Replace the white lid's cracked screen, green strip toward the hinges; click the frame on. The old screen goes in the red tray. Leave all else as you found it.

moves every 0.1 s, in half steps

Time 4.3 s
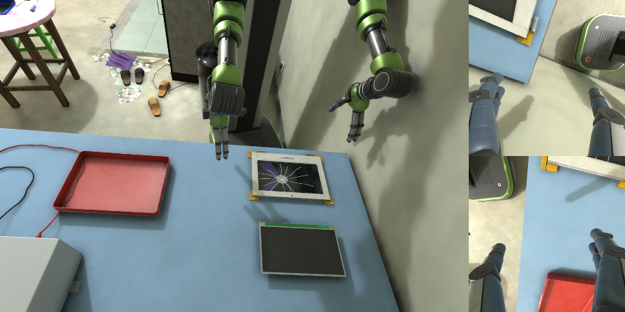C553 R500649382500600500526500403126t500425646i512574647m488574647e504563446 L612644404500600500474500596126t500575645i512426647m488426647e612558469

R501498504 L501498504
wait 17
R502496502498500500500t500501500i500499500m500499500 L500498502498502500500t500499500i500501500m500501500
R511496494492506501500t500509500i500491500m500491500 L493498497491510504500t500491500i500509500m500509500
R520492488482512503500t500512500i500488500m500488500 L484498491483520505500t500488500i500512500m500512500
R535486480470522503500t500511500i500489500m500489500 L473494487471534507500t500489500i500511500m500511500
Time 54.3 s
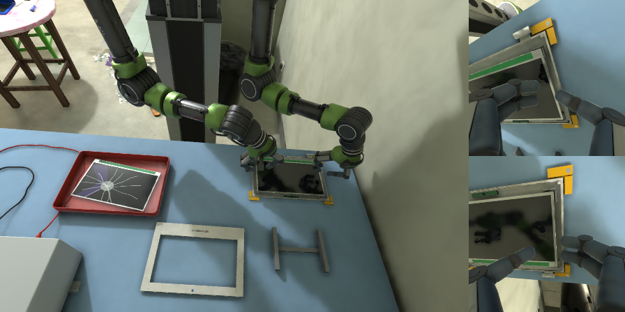C553 R539664364516599500401516502031t500477629i512525631m488525630e437621407 L594665365475596512587527459022t500520630i512482630m488481631e532623426

R448458459499500503500t500505500i500495500m500495500 L450456458498494494500i500499500
R421468436499502504500t500502500i500495500m500495500 L423466435497490491500
R403482421500502506500t500502499i500499499m500499499 L407480420496488489500
R392494412t500508496i500495498m500495498 L398492410497486486500
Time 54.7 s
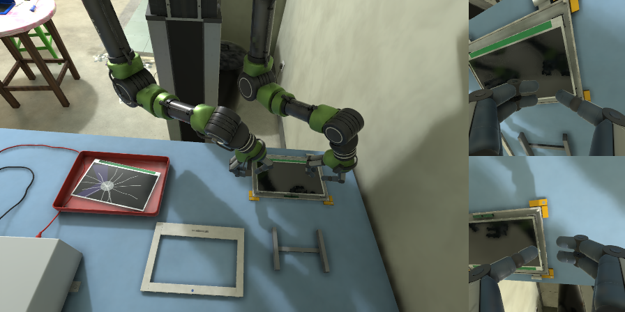C553 R526659354514599499401514503025t500479629i512521630m488521630e434621406 L583660354480598509591522464023t500521630i512481630m488481631e531623425

R389500411500500506500t500502499i500498499m500499499 L394496407495484487500
R389500411500500506500t500505498i500495499m500495499 L394498407495484487500
R391498410500500506500t500496502i500500501m500500501 L394498407495484487500
R391498410500502506500 L392498408495484487500
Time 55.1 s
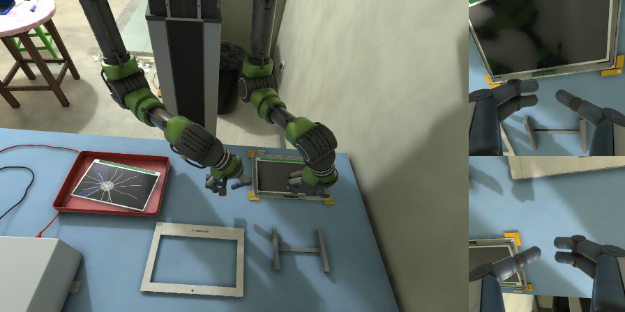C553 R509659338511599500401511503019t500482628i512518630m488518629e430622404 L566660338488599506595514472023t500521630i512481630m488481631e530623421

R391500408500502506500t500496502 L392498406495484487500
R389500409500502506500m500501501 L392498406495484487500
R389500409500500506500 L394498405495486487500
R389500411500500506500 L394498407495486487500
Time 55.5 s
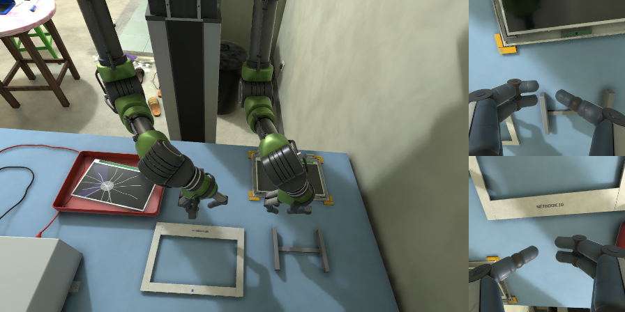C553 R493660325508600500400508504023t500480629i512519630m488519630e428621399 L551660324494600503598506479023t500521630i512481630m488481631e528621410

R389500411500500506500 L394496407495486487500
R389500411500502506500 L394496407495484487500
R391498410500502506500 L394496407495484487500
R397498415500502506500 L400498412495486487500
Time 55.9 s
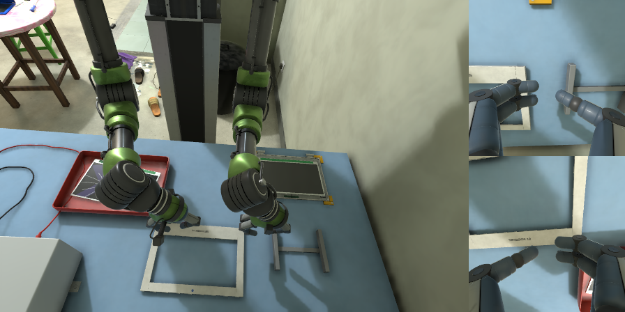C553 R473660308505600500400505504023t500480629i512519630m488519631e426619391 L532660306503600501599497489023t500521630i512481630m488481631e523616395

R406498422500500506500 L410498421496488489500
R424498439 L428498438497490491500
R445498457499500504500 L447496457
R469498477 L469496477497496497500
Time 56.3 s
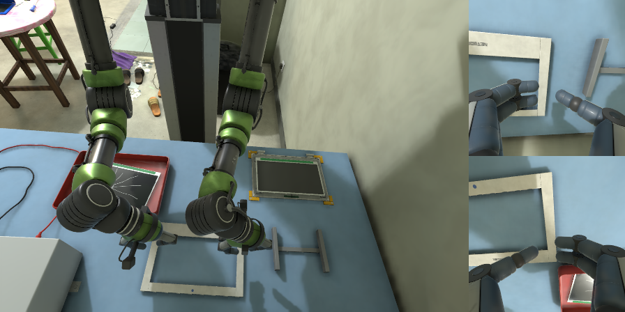C553 R461660297503600501400503504023t500480629i512519630m488519631e425616383 L521660296509600500599491494023t500521630i512481630m488481631e516609382

hold
L497498499
hold
hold
hold
